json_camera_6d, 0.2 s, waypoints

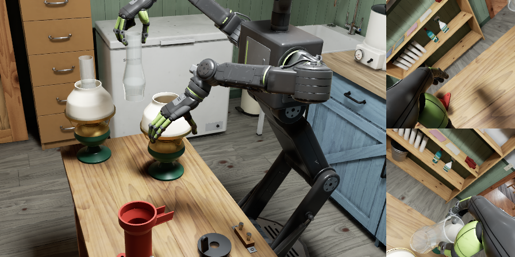R -187 -279 1368, -2 88 47, -93 16 -34, 42, tips 15 17 124, 23 74 125, 6 75 125, -10 43 56, -22 42 51. L -59 19 1301, -3 88 48, 96 -11 27, 96, tips 15 19 119, 21 -112 121, 4 -113 121, -12 -114 118, -28 -110 98. Base. Camera 939, 4 -88 -48
{"right": {"position": [-0.187, -0.279, 1.368], "rotation": [0.376, 0.440, -0.815, -0.926, 0.155, -0.343], "gripper": 0.042, "thumb": [0.015, 0.017, 0.124], "index": [0.023, 0.074, 0.125], "middle": [0.006, 0.075, 0.125], "ring": [-0.010, 0.043, 0.056], "little": [-0.022, 0.042, 0.051]}, "left": {"position": [-0.059, 0.019, 1.301], "rotation": [-0.290, -0.462, 0.838, 0.957, -0.115, 0.268], "gripper": 0.096, "thumb": [0.015, 0.019, 0.119], "index": [0.021, -0.112, 0.121], "middle": [0.004, -0.113, 0.121], "ring": [-0.012, -0.114, 0.118], "little": [-0.028, -0.110, 0.098]}, "base": [0.000, 0.000, 0.000]}

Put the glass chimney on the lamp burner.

{"right": {"position": [-0.133, -0.301, 1.382], "rotation": [0.433, 0.430, -0.792, -0.901, 0.192, -0.388], "gripper": 0.028, "thumb": [0.019, 0.058, 0.110], "index": [0.021, 0.053, 0.119], "middle": [0.006, 0.054, 0.117], "ring": [-0.010, 0.043, 0.056], "little": [-0.021, 0.042, 0.051]}, "left": {"position": [-0.059, 0.018, 1.301], "rotation": [-0.290, -0.462, 0.838, 0.957, -0.114, 0.268], "gripper": 0.096, "thumb": [0.015, 0.019, 0.119], "index": [0.021, -0.113, 0.120], "middle": [0.004, -0.113, 0.121], "ring": [-0.012, -0.114, 0.118], "little": [-0.028, -0.111, 0.098]}, "base": [0.000, 0.000, 0.000]}
